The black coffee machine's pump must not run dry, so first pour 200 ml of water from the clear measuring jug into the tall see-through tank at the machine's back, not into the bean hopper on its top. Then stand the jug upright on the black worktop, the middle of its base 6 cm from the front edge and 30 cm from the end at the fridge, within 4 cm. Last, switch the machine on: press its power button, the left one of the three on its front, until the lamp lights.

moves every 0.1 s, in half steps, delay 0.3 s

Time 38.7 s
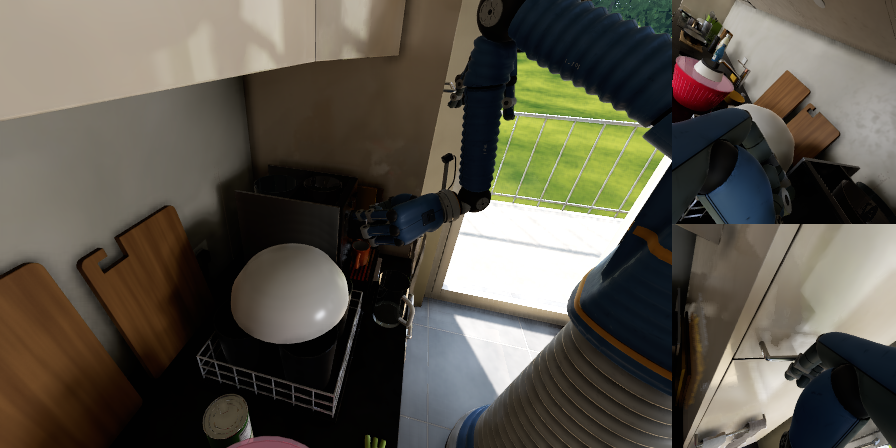C532 R607542488500600500447500585154t526483696i537667699m507668700r478668694e730439474 L521609433418536545548500588000t537430629i532423698m511430620r482436606e582487425

L576484479
L555488486
L536492491
L519496495
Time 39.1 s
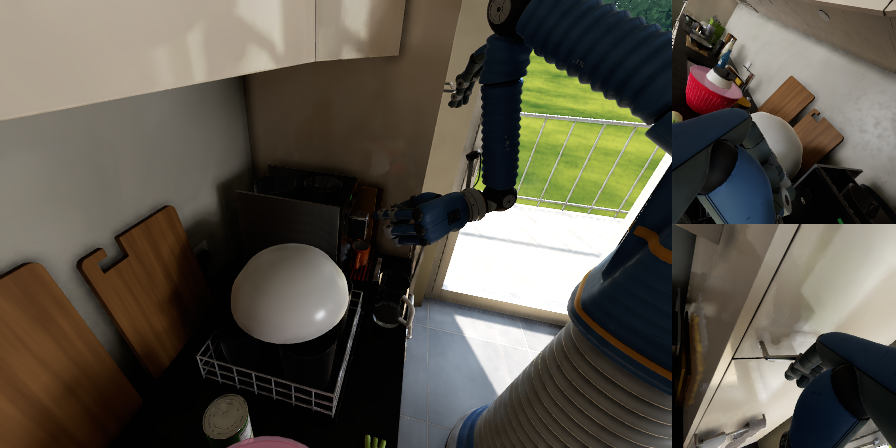C532 R607542488500600500447500585154t526483696i537667699m507668700r478668694e730439474 L535606429418536545548500588000t537430629i532423698m511430620r482436606e588485428

hold
hold
L504496500
hold
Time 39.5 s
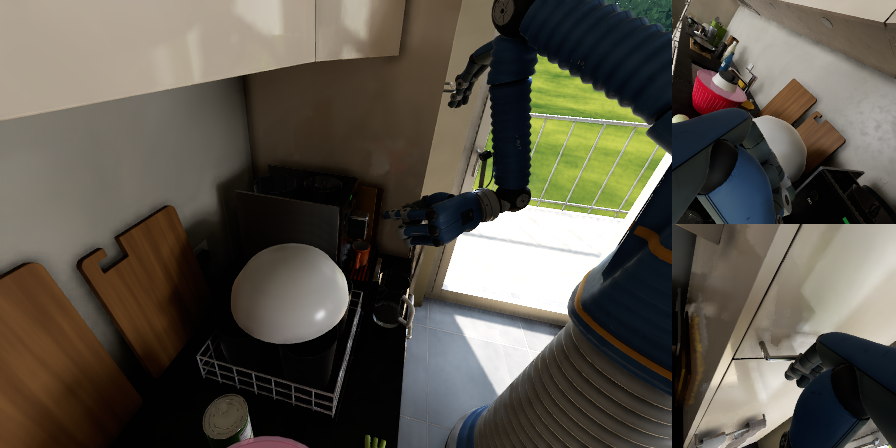C532 R607542488500600500447500585154t526483696i537667699m507668700r478668694e730439474 L540605428418536545548500588000t537430629i532423698m511430620r482436606e590485430

hold
hold
hold
hold
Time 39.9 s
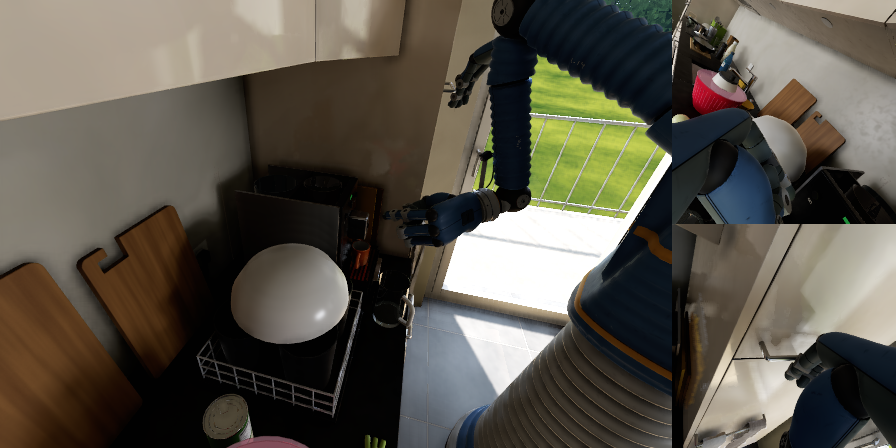C532 R607542488500600500447500585154t526483696i537667699m507668700r478668694e730439474 L540605428418536545548500588000t537430629i532423698m511430620r482436606e590485430

hold
hold
hold
hold
